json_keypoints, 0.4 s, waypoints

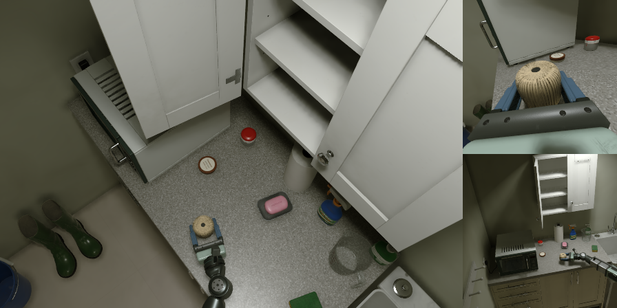R 875 -50 69, 91 39 -14, 39 -92 2, 72. Camera 529 -176 1354, 44 4 -90, 10 -99 1
{"arm": {"points": [765.4, -97.0, 85.3, 856.7, -8.3, 67.8, 892.8, -92.6, 69.8]}}

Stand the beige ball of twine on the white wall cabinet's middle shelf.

{"arm": {"points": [798.6, -56.3, 117.9, 920.3, -21.1, 123.0, 916.5, -102.6, 122.7]}}
